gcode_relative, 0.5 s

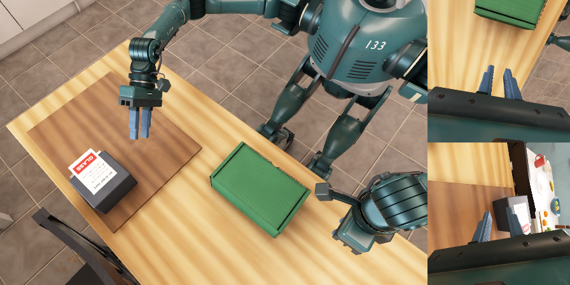R 668 -271 129, 67 41 -62, 67 2 74, 30. L 551 237 157, 0 -1 -100, -100 -2 0, 20. Base. Camera 786 123 741, -32 -33 -89, -66 75 -4

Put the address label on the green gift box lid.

T1 G91 G1 X51.9 Y-97.8 Z-14.8 A-6.6 B-17.3 C-4.8 S29.7
